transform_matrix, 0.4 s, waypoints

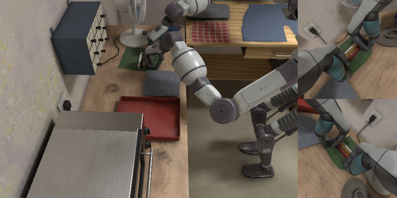R 767 -250 849, -1 -2 -100, 93 36 -2, 0, tips 21 57 151, 30 69 154, 6 59 153. L 777 -116 848, 3 0 -100, -93 38 -3, 22, tips 22 -37 153, 30 -79 156, 6 -79 155. Base. Camera 677 1075 1855, 8 -67 -74, -100 -7 -4
right matrix: -0.363 0.932 -0.015 0.767 0.932 0.362 -0.018 -0.250 -0.012 -0.020 -1.000 0.849; gripper: 0.000; thumb: 0.021 0.057 0.151; index: 0.030 0.069 0.154; middle: 0.006 0.059 0.153
left matrix: -0.378 -0.925 0.026 0.777 -0.926 0.378 -0.004 -0.116 -0.006 -0.025 -1.000 0.848; gripper: 0.022; thumb: 0.022 -0.037 0.153; index: 0.030 -0.079 0.156; middle: 0.006 -0.079 0.155
base: 0.000 0.000 0.000

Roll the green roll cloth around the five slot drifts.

right matrix: -0.363 0.932 -0.016 0.771 0.932 0.363 -0.019 -0.249 -0.011 -0.022 -1.000 0.857; thumb: 0.024 0.074 0.144; index: 0.029 0.055 0.149; middle: 0.006 0.054 0.151
left matrix: -0.378 -0.925 0.037 0.776 -0.926 0.378 -0.009 -0.115 -0.006 -0.038 -0.999 0.848; gripper: 0.025; thumb: 0.022 -0.035 0.153; index: 0.030 -0.081 0.155; middle: 0.006 -0.081 0.154
